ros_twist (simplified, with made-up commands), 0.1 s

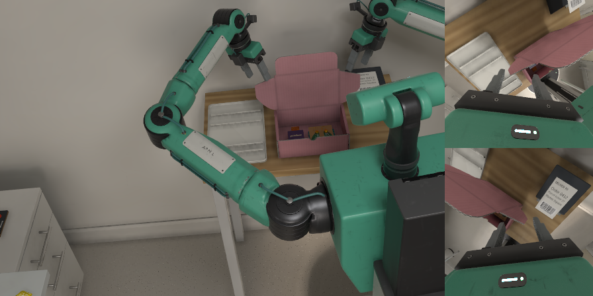R 608 -65 223, 4 31 -95, 55 -80 -24, 62. L 640 234 224, -4 -30 -95, -73 -64 23, 62. Base. Camera -843 372 1347, 73 0 -69, -12 -98 -13

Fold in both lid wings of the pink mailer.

right_twist: {linear: {x: -0.018, y: 0.024, z: -0.060}, angular: {x: 0.00, y: 0.00, z: -0.09}}
right_gripper: {position: 0.062}
left_twist: {linear: {x: -0.009, y: -0.007, z: -0.049}, angular: {x: 0.00, y: 0.00, z: 0.00}}
left_gripper: {position: 0.062}
cmd_vel: {linear: {x: 0.000, y: 0.000}, angular: {z: 0.00}}
